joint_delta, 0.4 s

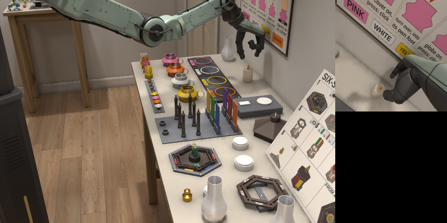R joints 6 52 50 -15 -66 23, 887 -116 975, 3 -2 -100, 89 -46 3, 26, tips 19 25 149, 20 88 150, 8 53 90, -13 48 79. Torso joints 667. Base. Camera -398 -1051 1556, 58 66 -47, 74 -67 -3

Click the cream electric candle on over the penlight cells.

R503499473511535490509t500493500i500506500m500500500r500500499
